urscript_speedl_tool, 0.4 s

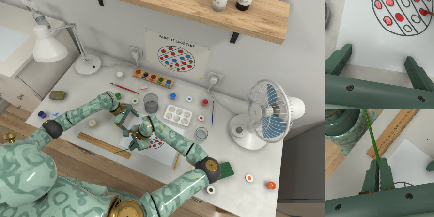R -144 891 241, -48 84 -26, -48 0 88, 5. L -157 933 386, 50 84 -22, -41 0 -91, 96. Base. Camera 1700, 1 89 46, 100 -1 0

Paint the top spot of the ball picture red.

speedl(in_tool([0.010, 0.104, 0.001, 0.00, 0.00, 0.00]), a=5) # right
rq_move(254) # right
speedl(in_tool([0.000, 0.000, 0.000, 0.00, 0.00, 0.00]), a=5) # left
rq_move(32) # left
set_base([0.000, 0.000, 0.000])
